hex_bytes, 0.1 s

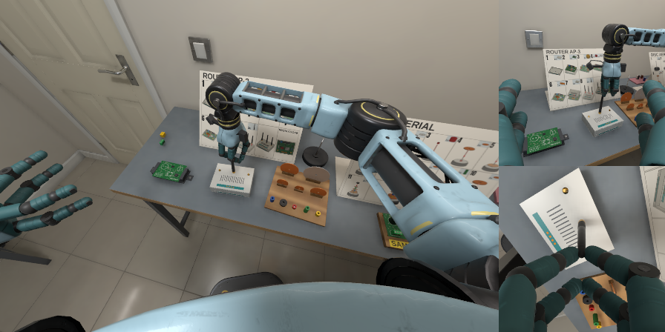R -43 457 366, 6 100 -4, 60 0 80, 3, tips 18 -10 131, 19 10 131, -19 6 130, -19 -7 130. L -340 277 168, 59 7 80, 80 -7 -59, 112, tips 19 66 131, 19 -66 131, -19 -66 131, -19 66 131. Base. Camera 1457, 0 81 58, 100 0 0

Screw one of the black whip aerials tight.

8067CB7FD834802ABDFFF800800800800800800800800800800800800800800800800800800000800800800800800800800800800800800800800800800
